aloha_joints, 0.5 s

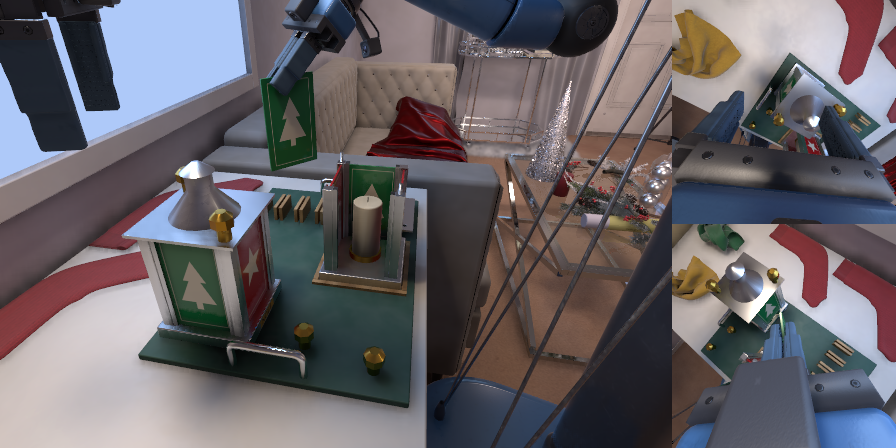R joints 7 -11 124 26 -77 -36, 487 -169 1074, 59 36 -72, 53 -85 0, 6. L joints -14 37 73 1 -108 -155, 630 73 1097, 3 -2 -100, 18 -98 3, 94. Torso joints 845. Base. Camera 439 402 1179, -5 -86 -51, -100 6 0
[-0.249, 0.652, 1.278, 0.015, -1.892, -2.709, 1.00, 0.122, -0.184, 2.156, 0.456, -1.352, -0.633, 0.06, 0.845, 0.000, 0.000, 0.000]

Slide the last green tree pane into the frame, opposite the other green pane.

[-0.248, 0.652, 1.276, 0.015, -1.890, -2.709, 1.00, -0.370, -0.322, 2.369, -0.131, -1.315, 0.167, 0.00, 0.845, 0.000, 0.000, 0.000]
